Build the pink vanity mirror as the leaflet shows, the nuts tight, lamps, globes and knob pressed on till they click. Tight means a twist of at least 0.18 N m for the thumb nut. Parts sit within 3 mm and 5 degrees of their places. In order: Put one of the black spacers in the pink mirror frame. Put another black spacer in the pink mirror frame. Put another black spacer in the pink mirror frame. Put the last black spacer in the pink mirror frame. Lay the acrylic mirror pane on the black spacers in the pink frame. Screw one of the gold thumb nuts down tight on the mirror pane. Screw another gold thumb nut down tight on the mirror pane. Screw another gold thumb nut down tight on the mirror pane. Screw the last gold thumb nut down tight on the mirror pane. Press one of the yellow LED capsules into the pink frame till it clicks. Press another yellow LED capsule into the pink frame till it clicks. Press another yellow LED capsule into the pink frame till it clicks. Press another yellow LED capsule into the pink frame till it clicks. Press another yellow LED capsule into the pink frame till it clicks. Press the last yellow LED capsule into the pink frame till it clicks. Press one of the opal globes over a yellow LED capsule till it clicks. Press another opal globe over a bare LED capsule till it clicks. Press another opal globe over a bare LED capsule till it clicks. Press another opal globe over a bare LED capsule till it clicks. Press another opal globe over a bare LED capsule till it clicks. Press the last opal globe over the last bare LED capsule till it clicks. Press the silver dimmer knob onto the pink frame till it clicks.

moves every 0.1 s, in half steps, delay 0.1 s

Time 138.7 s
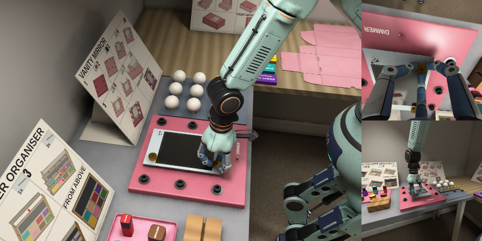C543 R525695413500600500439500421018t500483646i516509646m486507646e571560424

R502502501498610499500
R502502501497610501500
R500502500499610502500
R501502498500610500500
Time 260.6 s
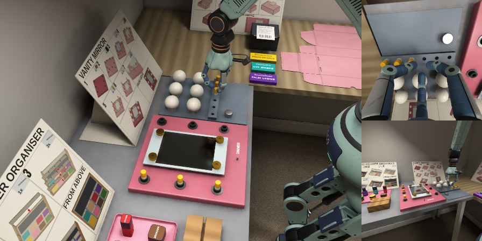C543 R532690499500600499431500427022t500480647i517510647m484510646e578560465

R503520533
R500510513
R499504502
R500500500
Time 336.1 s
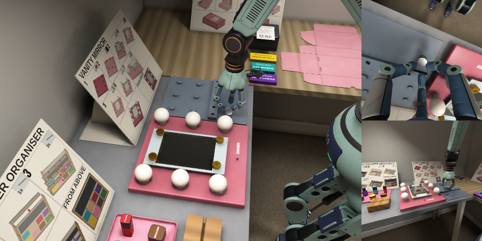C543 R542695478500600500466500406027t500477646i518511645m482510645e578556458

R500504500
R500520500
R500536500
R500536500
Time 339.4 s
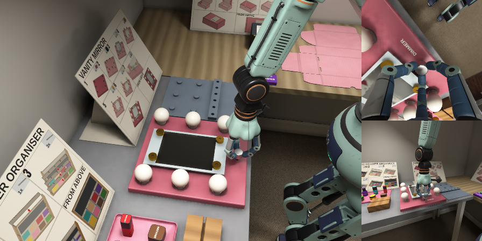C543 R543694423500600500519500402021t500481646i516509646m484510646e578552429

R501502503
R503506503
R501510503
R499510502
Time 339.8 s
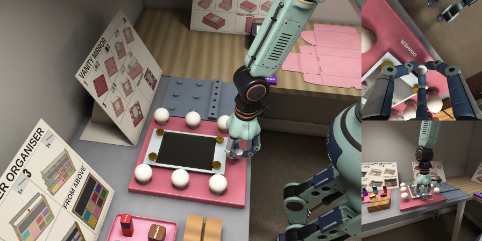C543 R543694423500600500519500402021t500481646i516509646m484510646e578552429

R500510500
R500510500
R500510500
R500510500
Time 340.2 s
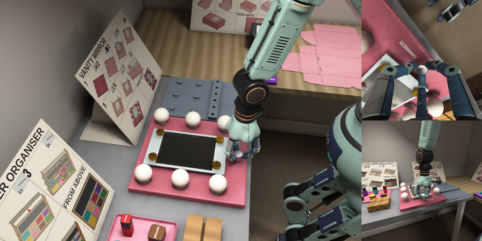C543 R543697424500600500519500402021t500481646i516509646m484510646e576554429

hold
hold
hold
R502508501m521486486
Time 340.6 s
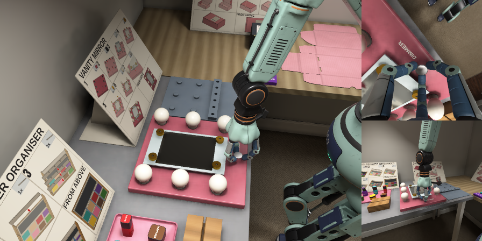C543 R543698424500600500519500402021t500481646i516509646m484510646e575555429

R502514501
R502518501
R502522501t500522489i474484483m524484484
R502520501t500524487i471483480m528483481
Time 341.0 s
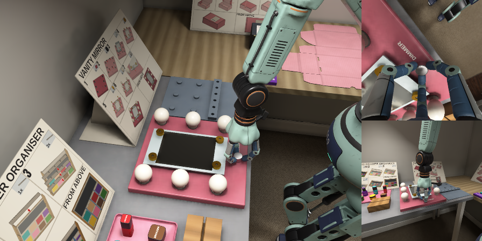C543 R543699423500600500519500402021t500482646i516509646m484510645e574556429

Rt500526484i468482476m530482477
Rt500526485m530481478
Ri469482477
Rt500519490i476485484m523485485
R502504501t500507497i491494496m509494496
R500496500t500499500i501500500m499500500
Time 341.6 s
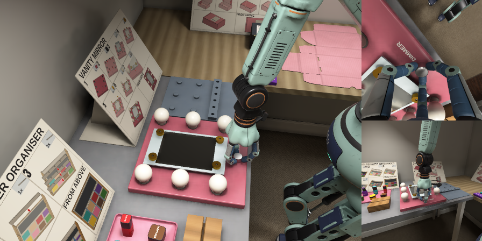C543 R543700423500600500519500402020t500483645i515509645m485511645e573556429

R499494502500500500500t500497500i503501500m498501500
R499492502t500496500i503502500m497502500
R500484500
R502476501t500495500i504503500m496502500
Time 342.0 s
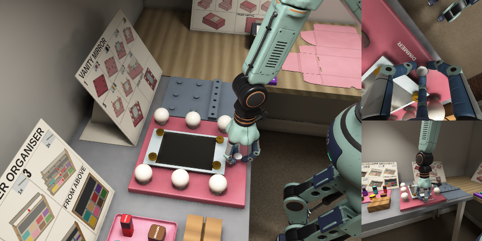C543 R543699424500600500519500402027t500479646i519511646m482513646e574556429

R503464503t500483501i515508501m485508501
R505450504t500472501i525514501m474513501
R510442508t500468501i529516501m471515501
R515440512i521512500
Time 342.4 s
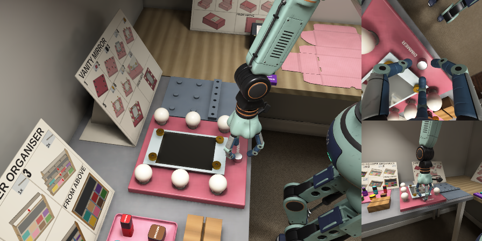C543 R543691424500600500519500402056t500463647i530518647m470519647e581550430

R516438514t500488499
R514436514
R516438514i502501499
R516440514m499500500
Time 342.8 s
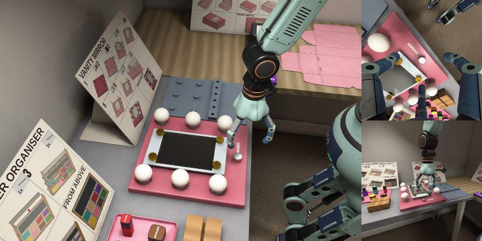C543 R547678427500600500519500402101t500441647i551529647m450529647e593542432

R516440514m499500500
R516440514
R516444514
R515452512
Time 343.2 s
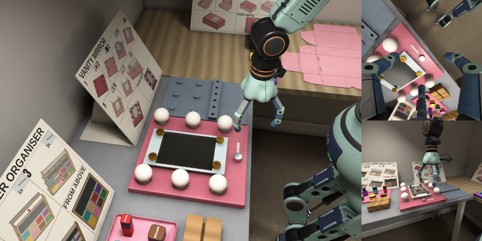C543 R550664430499600500519500402103t500440646i551530646m449530647e607536434

R512468508
R506480506
R503492503
hold
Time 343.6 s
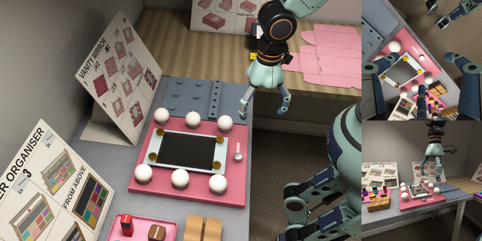C543 R553656432500600499519500402103t500440646i552530646m449530647e615533435

hold
hold
hold
hold
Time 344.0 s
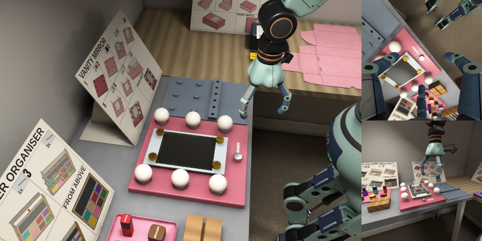C543 R553656432500600500519500402103t500440646i552530646m449530647e615533435

hold
hold
hold
hold
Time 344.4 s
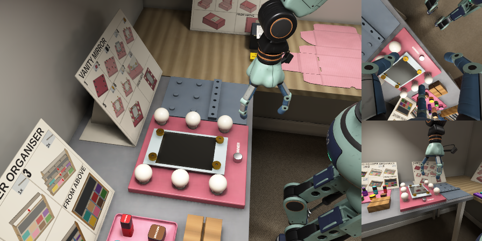C543 R553656432500600500519500402103t500440646i552530646m449530647e615533435

done
